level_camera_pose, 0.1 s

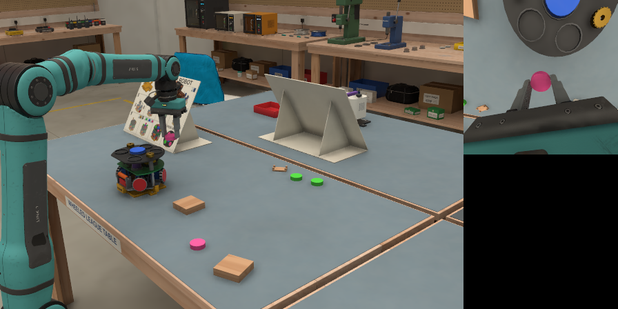R -226 514 1636, 1 100 0, -93 1 38, 38. Base. Camera 670, -1 34 94, 100 4 0
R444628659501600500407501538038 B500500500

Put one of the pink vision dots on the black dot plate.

R427625652500600500407501536029
